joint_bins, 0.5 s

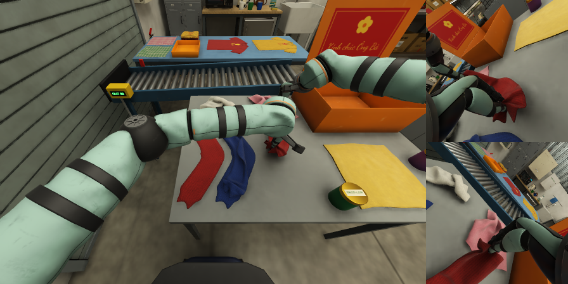R joints 110 66 -100 79 -109 53 -153, 696 -272 128, 0 0 -100, 100 5 0, 0, tips 11 34 106, 19 41 105, 3 43 106. L joints 102 7 -71 70 78 -75 68, 529 -218 81, 0 0 -100, -75 67 0, 0, tips 13 -32 105, 18 -45 106, 3 -44 106. Torso joints 149. Base. Head 0 36. Camera 214 -2 473, 64 0 -77, 0 -100 0

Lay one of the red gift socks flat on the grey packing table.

137 117 132 130 131 136 122 0 128 128 128 128 128 128 128 128 128 148 144 125 176 145 86 203 0 128 128 128 128 129 128 128 128 128 129 128 128 128 128 128
